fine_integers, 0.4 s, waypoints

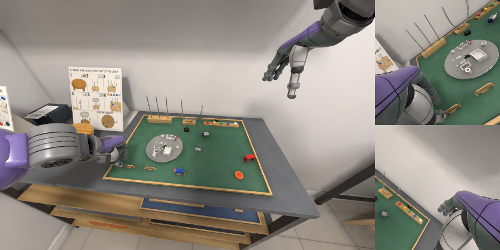R 521 -247 299, 0 0 -100, 100 0 0, 96, tips 15 -12 123, 21 106 124, 4 106 125, -13 107 122. L 453 231 49, 0 0 -100, -100 9 0, 5, tips 15 -32 124, 16 -61 125, 6 -44 74, -10 -40 66. Base. Head 0 39. Camera 186 0 427, 78 0 -63, 0 -100 0
52050,-24748,29853,22211,22212,7,9600,1493,-1201,12307,2112,10563,12425,394,10631,12533,-1255,10666,12163,45293,23060,4868,-21152,23181,-19,469,1482,-3248,12428,1570,-6070,12509,634,-4363,7435,-977,-4011,6611,0,0,0,-8,6811

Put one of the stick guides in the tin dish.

52054,-24752,29849,22211,22212,7,9600,1492,-1200,12307,2112,10562,12425,393,10631,12533,-1256,10666,12164,45184,21763,2537,-21049,23276,-19,470,1476,-3196,12383,1491,-6144,12531,630,-4364,7447,-975,-4011,6623,-1,26,-1,8,6809
